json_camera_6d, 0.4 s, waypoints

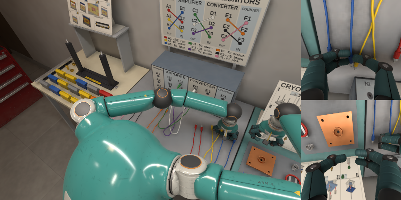R 496 179 801, 14 57 81, -79 -43 44, 18, tips 0 -18 129, 12 17 131, -12 17 131. L 382 185 934, 17 58 79, -87 -29 40, 4, tips 0 12 129, 12 -9 129, -12 -10 130. Base. Camera 868, -10 -67 -74
{"right": {"position": [0.496, 0.179, 0.801], "rotation": [-0.600, 0.696, -0.395, -0.789, -0.431, 0.439], "gripper": 0.018, "thumb": [0.000, -0.018, 0.129], "index": [0.012, 0.017, 0.131], "middle": [-0.012, 0.017, 0.131]}, "left": {"position": [0.382, 0.185, 0.934], "rotation": [-0.467, 0.758, -0.456, -0.867, -0.292, 0.403], "gripper": 0.004, "thumb": [0.000, 0.012, 0.129], "index": [0.012, -0.009, 0.129], "middle": [-0.012, -0.010, 0.130]}, "base": [0.000, 0.000, 0.000]}

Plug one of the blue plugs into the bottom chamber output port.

{"right": {"position": [0.449, 0.162, 0.825], "rotation": [-0.567, 0.713, -0.413, -0.813, -0.404, 0.418], "gripper": 0.018, "thumb": [0.000, -0.018, 0.129], "index": [0.012, 0.017, 0.131], "middle": [-0.012, 0.017, 0.130]}, "left": {"position": [0.315, 0.161, 0.920], "rotation": [-0.376, 0.781, -0.498, -0.915, -0.229, 0.332], "gripper": 0.000, "thumb": [0.000, -0.001, 0.121], "index": [0.012, 0.001, 0.124], "middle": [-0.012, 0.002, 0.123]}, "base": [0.000, 0.000, 0.000]}
